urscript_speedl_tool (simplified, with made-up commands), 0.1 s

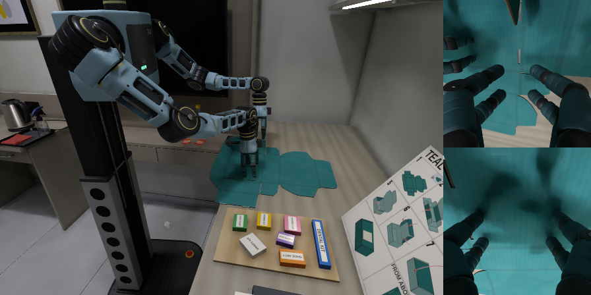R 107 520 820, 12 99 -3, 22 0 97, 82, tips 19 -49 131, 19 50 131, -19 48 131, -19 -48 131. L 160 449 977, 1 97 -23, 23 22 95, 30, tips 19 23 131, 19 -23 131, -19 -23 131, -19 23 131. Base. Camera 1389, -1 46 89, 100 2 0

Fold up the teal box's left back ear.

right: speedl(in_tool([0.000, 0.000, 0.000, -0.01, 0.01, 0.04]), a=5)
right: rq_move(67)
right: set_thumb([0.000, 0.000, 0.000])
right: set_index([0.000, 0.000, 0.000])
right: set_middle([0.000, 0.000, 0.000])
right: set_ring([0.000, 0.000, 0.000])
left: speedl(in_tool([-0.122, 0.104, 0.040, 0.27, -0.19, 0.00]), a=5)
left: rq_move(186)
left: set_thumb([0.000, 0.000, 0.000])
left: set_index([0.000, 0.000, 0.000])
left: set_middle([0.000, 0.000, 0.000])
left: set_ring([0.000, 0.000, 0.000])
set_base([0.000, 0.000, 0.00])
